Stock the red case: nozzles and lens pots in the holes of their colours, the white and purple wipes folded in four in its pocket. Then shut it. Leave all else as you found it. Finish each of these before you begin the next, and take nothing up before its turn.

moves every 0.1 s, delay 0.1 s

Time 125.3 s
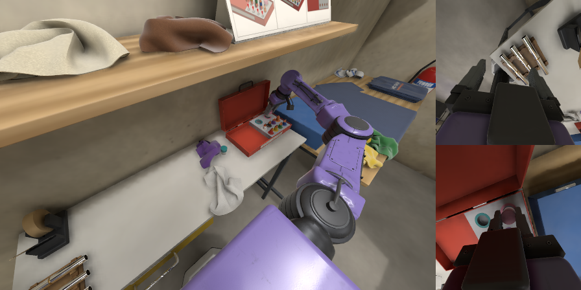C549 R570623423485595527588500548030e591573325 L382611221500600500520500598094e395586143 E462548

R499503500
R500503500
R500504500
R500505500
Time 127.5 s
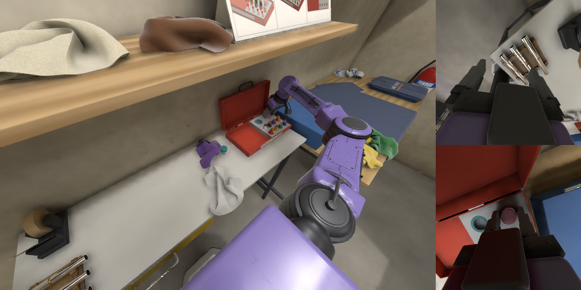C549 R569629423485595527588500548040e591574325 L382611221500600500520500598094e395586143 E462548

R500484500
R500477500
R500470500
R500467500
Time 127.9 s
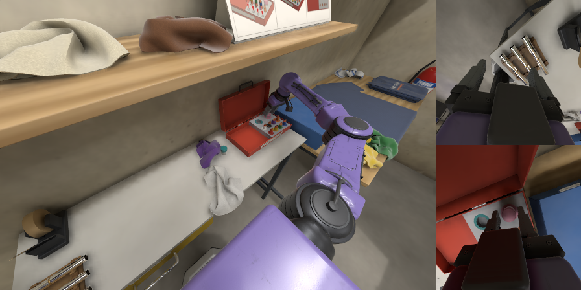C549 R569624423485595527588500548040e591573325 L382611221500600500520500598094e395586143 E462548

R500476500
hold
hold
hold
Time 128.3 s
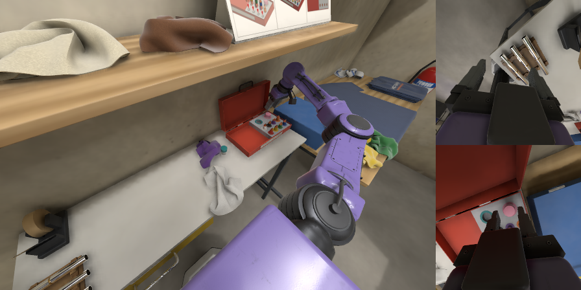C549 R569615423485595527588500548040e590572325 L382611221500600500520500598094e395586143 E462548

hold
R493498491500497500500
R485496481500493500503
R476494468499489500500
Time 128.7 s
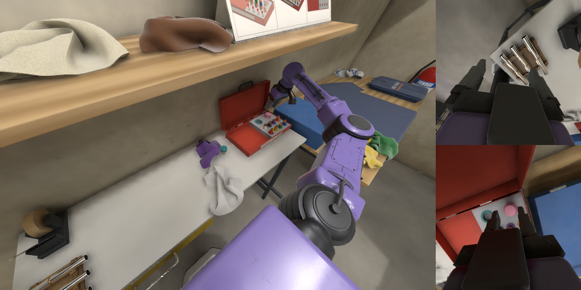C549 R568615421485595527587500549040e591572325 L382611220500600500520500598094e395586143 E462548

R470493460499485499500
R465493456499483499500
R462494455499482500500
R461497456498483500500
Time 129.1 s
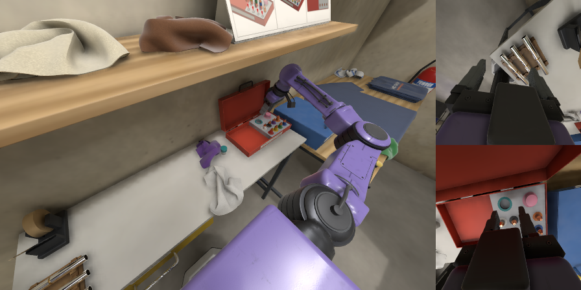C549 R557613408482595524577499564043e597574318 L382611221500600500520500598094e395586143 E462548

R459499457498482500506
R458503458498482500500
R457505459499481500500
R456508460499481500497
